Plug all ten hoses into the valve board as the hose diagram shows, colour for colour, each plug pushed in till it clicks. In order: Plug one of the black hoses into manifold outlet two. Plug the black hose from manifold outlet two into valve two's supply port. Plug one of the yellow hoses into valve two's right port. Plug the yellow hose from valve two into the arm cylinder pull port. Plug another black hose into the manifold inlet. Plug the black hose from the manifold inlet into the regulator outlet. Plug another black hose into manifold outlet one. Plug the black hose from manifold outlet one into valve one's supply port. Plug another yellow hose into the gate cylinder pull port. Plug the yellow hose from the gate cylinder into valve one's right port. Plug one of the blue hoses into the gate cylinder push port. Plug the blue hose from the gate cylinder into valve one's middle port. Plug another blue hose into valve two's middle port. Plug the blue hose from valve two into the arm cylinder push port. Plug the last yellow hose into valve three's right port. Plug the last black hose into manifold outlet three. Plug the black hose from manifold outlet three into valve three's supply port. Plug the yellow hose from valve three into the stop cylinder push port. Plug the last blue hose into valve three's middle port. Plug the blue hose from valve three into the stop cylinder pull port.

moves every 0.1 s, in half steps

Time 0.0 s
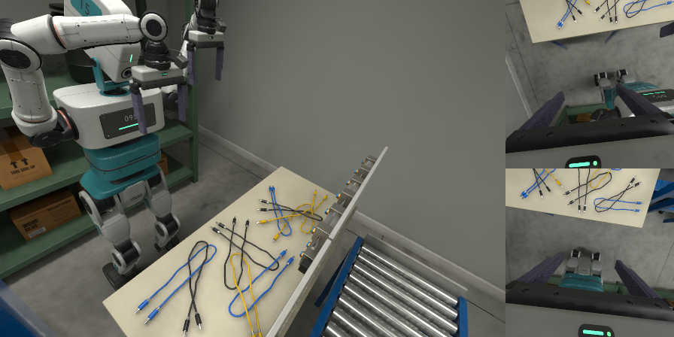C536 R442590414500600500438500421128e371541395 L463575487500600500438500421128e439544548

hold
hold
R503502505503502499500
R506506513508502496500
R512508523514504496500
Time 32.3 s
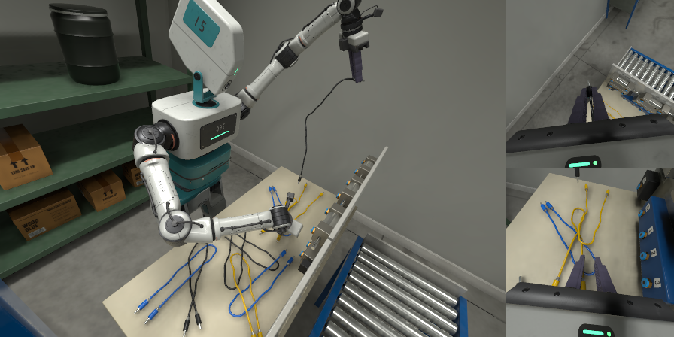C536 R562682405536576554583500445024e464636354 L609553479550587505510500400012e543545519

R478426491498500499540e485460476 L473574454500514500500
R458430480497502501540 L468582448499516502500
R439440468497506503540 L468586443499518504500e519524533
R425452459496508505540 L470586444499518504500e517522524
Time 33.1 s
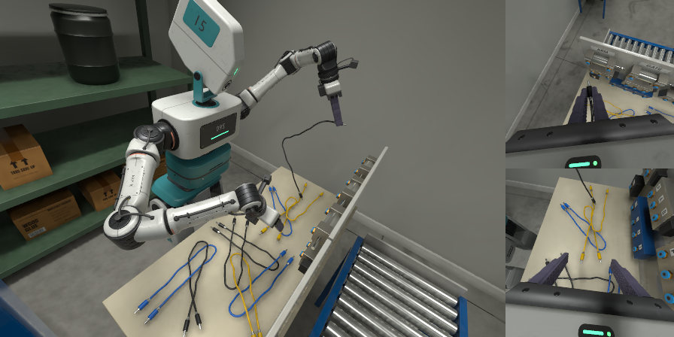C536 R533658388537581545578499437104e439623341 L597591455550587493485500401012e551554531

R422462443494508506500 L471586447499516502500
R423462440494508506500 L471586447497518501500
R423464438496508507500 L470588449497518501500e518516485
R423466438496506505500 L472588449499516502500e516512478
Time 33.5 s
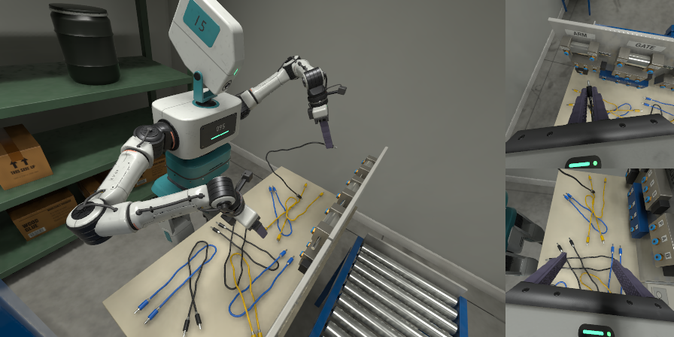C536 R516650375537584539573499432123e422617339 L590610444548587486473500404012e556558529

R423466438496506505500 L473588447500516500500
R423466438496508507500 L473588447500516500500
R423466438496508507500 L472588449499516502500
R424468436496508507500 L472588449497516501500e517516459
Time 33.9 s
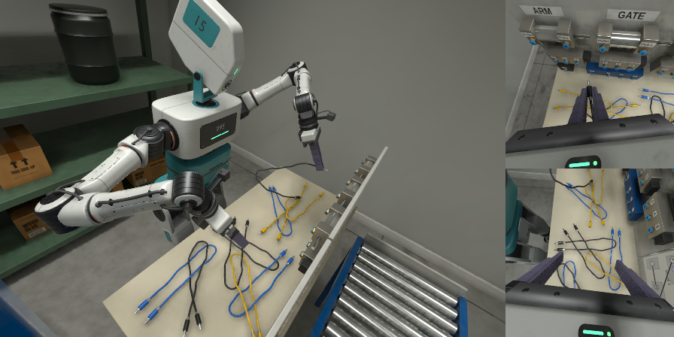C536 R499643361536587534569500428128e407612341 L584630432545587481461500408012e560562521

R424470436496510507500 L472588449498516499500
R424470436494510506500 L472588449500516500500
R421470437494508506500 L472588449500516500500
R423472438496508507500 L472588449498516499500e512528443
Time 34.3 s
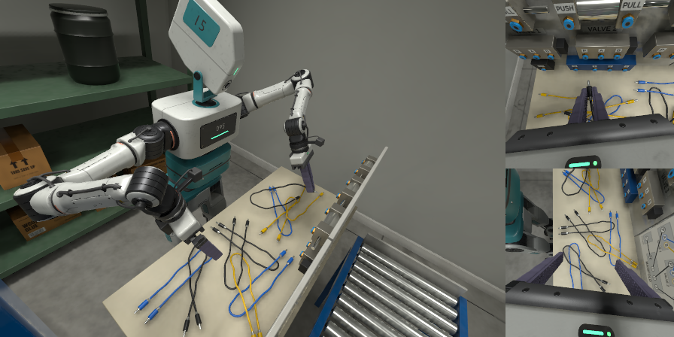C536 R482636346534590528564499423128e395608345 L578650421543587476451500413012e564567509

R430476444496508505500 L472588449497516501500e510532442
R440480451496506505500 L474588450499516502500e510538442
R460486466496504505500 L482584450500514500500e508544442
R481494481 L495578450498512499500e506546443
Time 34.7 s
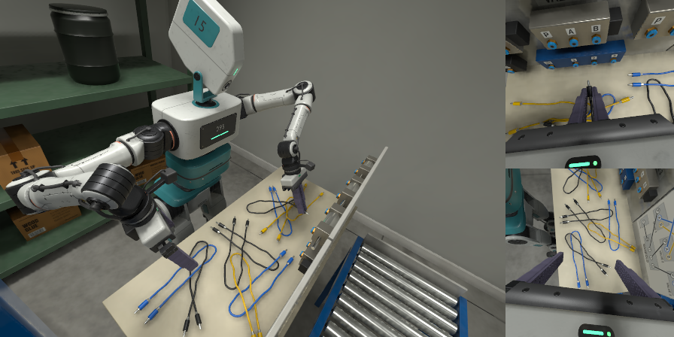C536 R471632337533591524560499420128e389607348 L573669409540587471441500419012e566575495

R492498493499502502500 L513562452498508499500
L530542457498506499500
R500502500 L531524470
L520510483
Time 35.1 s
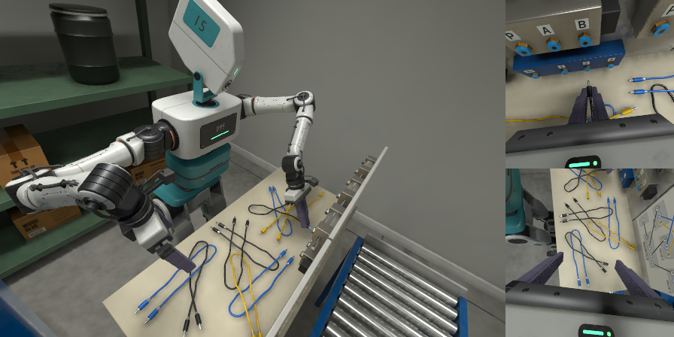C536 R470632337533592524560500420128e389606349 L578678401539587469438499421012e567583487

L511502493500500500500
hold
hold
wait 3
L499498502
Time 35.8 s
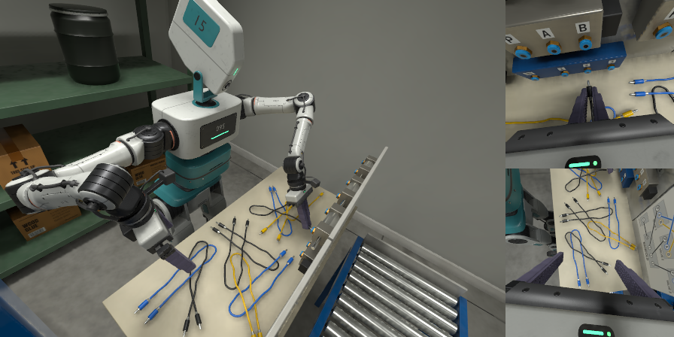C536 R470632337532592524560500420128e389606348 L579678401539587469438499421012e567584487

hold
hold
hold
L506502494501500498500
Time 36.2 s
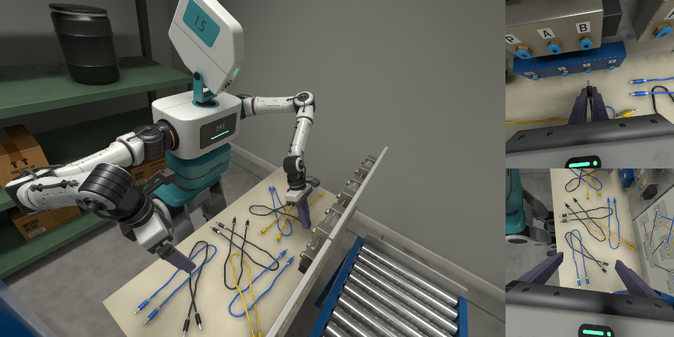C536 R470632337532592524560500420128e389606348 L579677401539587469438500421012e567584487

L512502487
R500500500 L517502487
L517500487
L514500488
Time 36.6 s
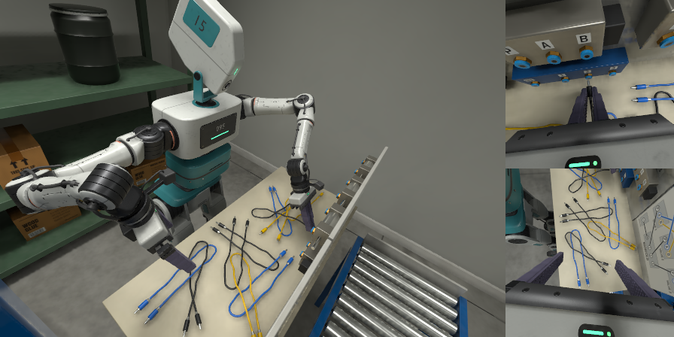C536 R470632337532592524560500420128e389606348 L583678398539587469438500421012e567586485

L512500489
L512500489e496498492
L514500490
L513502494
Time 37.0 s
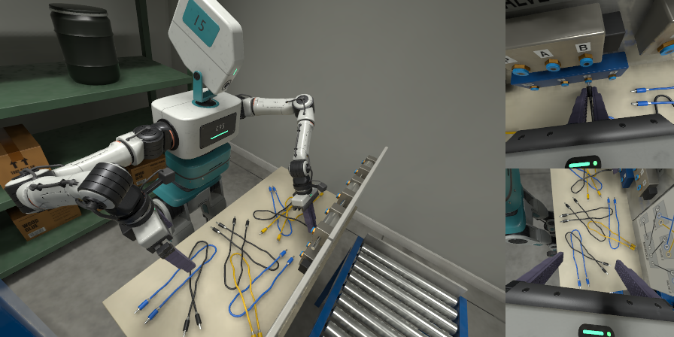C536 R470632337533592524560500420128e389606348 L585678396539587469438500421012e566586484

hold
hold
hold
L513500492
L519500485
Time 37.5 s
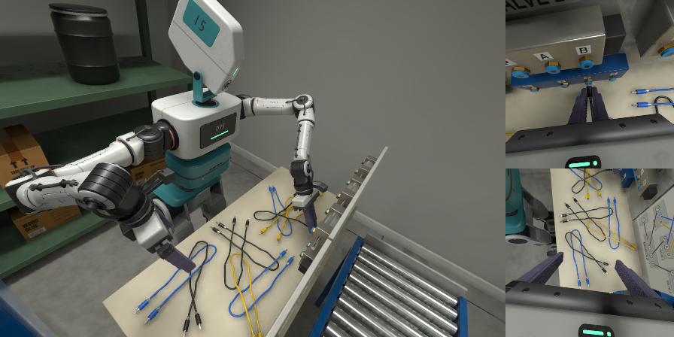C536 R470632337533592524560500420128e389606348 L585678396539587470438500421012e566586483

L522502484496500494500
L525502481492500491500
L524502483492500491500
hold
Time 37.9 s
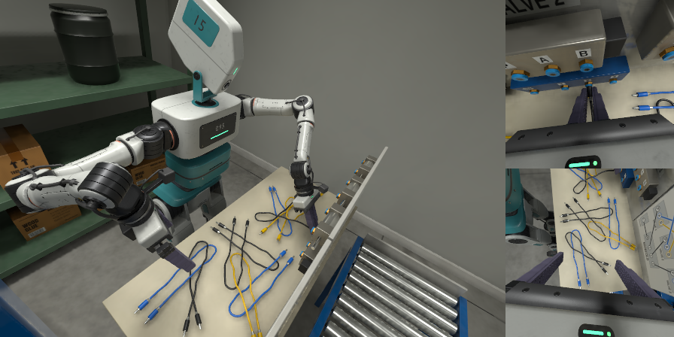C536 R470632337533592524560499420128e389606348 L586678395541586468438500421012e566587483

L518498489501500503500
L516496488508500509500
L513498492
L508498494497500497500
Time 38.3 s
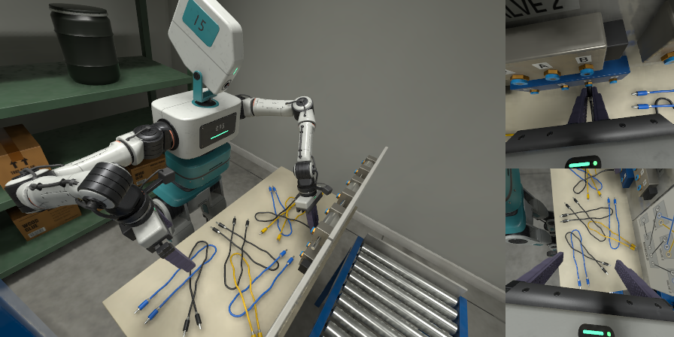C536 R470632337533592524560499420128e389606348 L586678395537589472438501421012e566588482

hold
L508498494
hold
hold
L503498499
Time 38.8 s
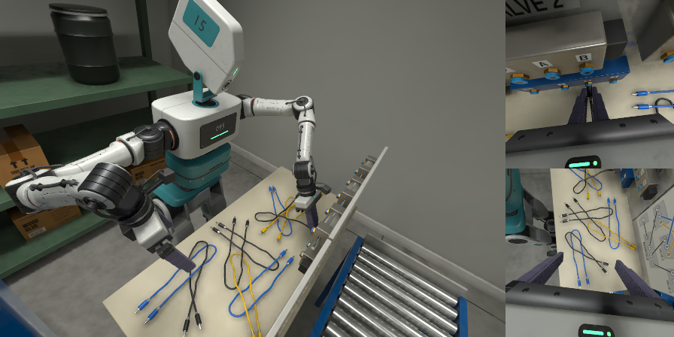C536 R470632337533592524560500420128e389606348 L586678395538588471438501421012e566587482

L499498502497500497515
hold
L497498501500500500500
hold
